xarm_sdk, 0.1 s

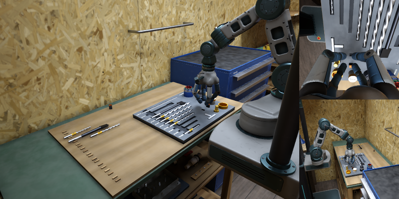R 370 -129 93, 1 0 -100, 74 -67 0, 29, tips 0 -24 157, 24 0 157, 0 24 157, -23 0 157. Base. Camera -178 757 567, 67 -62 -42, -69 -73 -3
arm.set_servo_cartesian([370.1, -129.1, 92.7, 179.8, -0.3, 48.0])
arm.set_gripper_position(154)
arm.move_thumb(0.0, -23.8, 157.4)
arm.move_index(23.6, 0.0, 157.3)
arm.move_middle(0.0, 24.2, 157.1)
arm.move_ring(-23.4, 0.0, 157.2)
base.move(0.0, 0.0, 0.0)

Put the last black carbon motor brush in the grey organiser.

arm.set_servo_cartesian([422.9, -92.3, 92.6, 179.0, -1.1, 52.5])
arm.set_gripper_position(152)
arm.move_thumb(0.0, -23.5, 156.7)
arm.move_index(23.6, 0.0, 157.2)
arm.move_middle(0.0, 23.5, 156.6)
arm.move_ring(-24.0, 0.0, 157.2)
base.move(-0.1, 0.0, 0.0)
